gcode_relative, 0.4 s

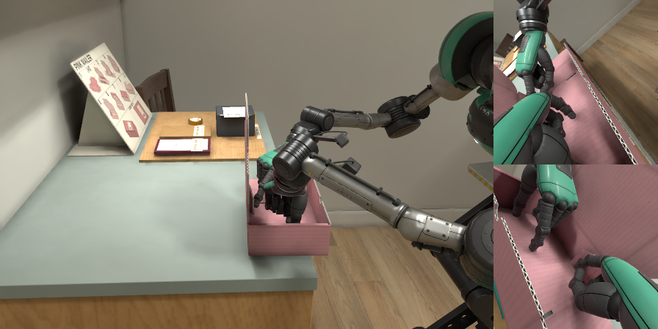R 518 -113 859, 20 15 -97, 77 59 24, 0, tips 32 78 95, 29 110 121, 5 40 64, -10 38 59, -22 37 54. L 492 34 867, 2 -1 -100, 1 100 -1, 51, tips 15 -1 124, 15 -89 125, 6 -44 67, -10 -41 60, -21 -41 54. Base. Camera 609 906 1347, -3 -93 -36, -100 3 1

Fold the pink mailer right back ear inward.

T1 G91 G1 X-9.1 Y-42.3 Z26.0 A0.3 B0.1 C15.9 S0.0
T2 G91 G1 X0.0 Y0.0 Z0.0 A0.0 B0.0 C0.0 S35.5
T2 M100 (thumb) -0.3 -0.6 -0.8
T2 M100 (index) -0.3 -0.9 -0.3
T2 M100 (middle) 0.0 0.0 1.1
T2 M100 (little) -1.0 0.2 0.4
